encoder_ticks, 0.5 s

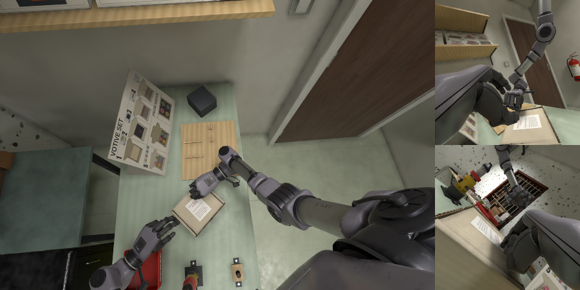R joints 11 0 50 80 -83 -132, 355 -25 78, 15 65 -74, -17 76 63, 0, tips 21 44 81, 20 45 124, 5 43 74, -11 40 67, -27 38 60. L joints -13 14 89 102 -78 -85, 292 98 186, -3 -77 -63, -37 60 -71, 50, tips 15 -15 124, 23 -79 125, 5 -80 125, -11 -40 66, -27 -38 59. Torso joints 703. Base. Camera 205 -34 990, 29 -22 -93, -60 -80 0
2170,2044,2615,2953,1105,547,0,21,44,81,20,45,124,5,43,74,-11,40,67,-27,38,60,1901,2204,3065,3209,1160,1079,50,15,-15,124,23,-79,125,5,-80,125,-11,-40,66,-27,-38,59,703,0,0,2048

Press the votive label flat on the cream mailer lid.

2147,2044,2670,2947,1101,578,0,21,44,81,20,48,124,5,43,75,-11,40,67,-27,37,60,1901,2203,3065,3209,1160,1079,50,15,-14,124,24,-79,125,5,-80,125,-12,-40,65,-27,-38,59,702,0,0,2048
